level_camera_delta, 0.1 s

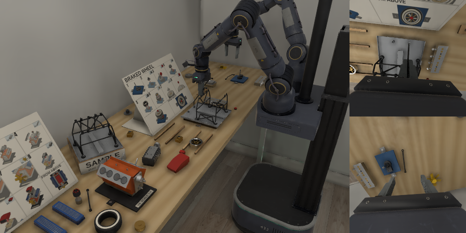R 362 606 1845, 0 100 0, -73 0 68, 70. L 118 632 1331, 0 100 0, 51 0 86, 3. Base. Camera 751, -1 50 87, 100 3 0

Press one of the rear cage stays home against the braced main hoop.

R500500500 L501501501500501500497 B500500500
